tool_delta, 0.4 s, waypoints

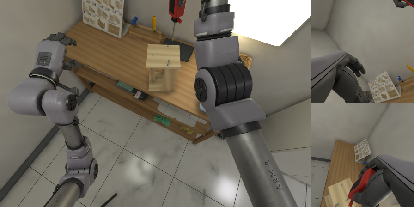R 63 250 474, -7 100 -6, -54 1 84, 35, tips 15 21 124, 23 71 126, 5 71 125, -13 71 121, -32 65 110. L -294 366 361, -4 67 74, -9 73 -67, 45, tips 15 -17 124, 23 -77 125, 5 -77 125, -13 -77 122, -34 -77 110. Base. Head 0 66. Camera 1619, 0 91 41, 100 0 0

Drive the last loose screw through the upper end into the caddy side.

R494501566500500500485t505547479i498473491m500484495r500493498l500500500 L506549545500500500499t500500500i500500500r500500500l500500500 B500500500
